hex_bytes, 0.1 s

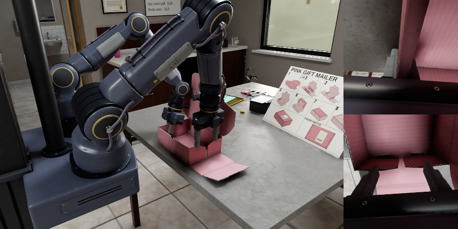R 112 458 871, -5 99 9, 84 -1 54, 76. L -39 525 1054, -29 94 -17, 52 0 -85, 9. Base. Camera 545, -1 37 93, 100 4 0

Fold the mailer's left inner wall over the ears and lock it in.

80080080080080080029E800800800800800800EDD800800800
